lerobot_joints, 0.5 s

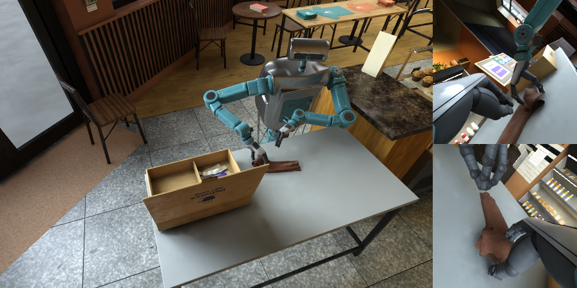R joints -36 74 32 128 74 -37 -6, 420 -346 22, 11 7 -99, 84 53 13, 65, tips 15 7 124, 21 86 125, 4 88 126. L joints 76 -1 -98 114 -10 -65 78, 382 -223 90, 38 -49 -79, -48 63 -62, 0, tips 14 -40 124, 22 -49 125, 4 -50 125. Torso joints 198. Base. Camera 1330 -827 1162, -69 17 -70, 25 97 -2
{"right_j1.pos": -36.5, "right_j2.pos": 73.7, "right_j3.pos": 31.8, "right_j4.pos": 127.8, "right_j5.pos": 74.0, "right_j6.pos": -37.4, "right_j7.pos": -6.2, "right_grip.pos": 67, "right_thumb_x.pos": 15.2, "right_thumb_y.pos": 7.0, "right_thumb_z.pos": 124.4, "right_index_x.pos": 21.2, "right_index_y.pos": 85.7, "right_index_z.pos": 125.5, "right_middle_x.pos": 3.9, "right_middle_y.pos": 87.9, "right_middle_z.pos": 125.6, "left_j1.pos": 75.8, "left_j2.pos": -0.6, "left_j3.pos": -98.2, "left_j4.pos": 113.9, "left_j5.pos": -9.6, "left_j6.pos": -65.3, "left_j7.pos": 77.8, "left_grip.pos": 0, "left_thumb_x.pos": 13.8, "left_thumb_y.pos": -39.9, "left_thumb_z.pos": 124.5, "left_index_x.pos": 21.6, "left_index_y.pos": -48.9, "left_index_z.pos": 125.1, "left_middle_x.pos": 3.8, "left_middle_y.pos": -49.7, "left_middle_z.pos": 125.0, "t1.pos": 197.7, "forward.pos": 0.0, "left.pos": 0.0, "turn_left.pos": 0.0}

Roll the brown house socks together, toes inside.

{"right_j1.pos": -36.8, "right_j2.pos": 71.6, "right_j3.pos": 31.7, "right_j4.pos": 127.4, "right_j5.pos": 76.0, "right_j6.pos": -34.8, "right_j7.pos": -9.9, "right_grip.pos": 51, "right_thumb_x.pos": 15.1, "right_thumb_y.pos": 13.6, "right_thumb_z.pos": 124.4, "right_index_x.pos": 21.2, "right_index_y.pos": 78.3, "right_index_z.pos": 125.5, "right_middle_x.pos": 3.9, "right_middle_y.pos": 77.9, "right_middle_z.pos": 125.6, "left_j1.pos": 75.8, "left_j2.pos": -0.6, "left_j3.pos": -98.2, "left_j4.pos": 113.9, "left_j5.pos": -9.6, "left_j6.pos": -65.3, "left_j7.pos": 77.8, "left_grip.pos": 0, "left_thumb_x.pos": 14.1, "left_thumb_y.pos": -42.9, "left_thumb_z.pos": 123.6, "left_index_x.pos": 21.7, "left_index_y.pos": -50.9, "left_index_z.pos": 125.1, "left_middle_x.pos": 3.7, "left_middle_y.pos": -49.7, "left_middle_z.pos": 125.0, "t1.pos": 197.7, "forward.pos": 0.0, "left.pos": -0.1, "turn_left.pos": 0.0}
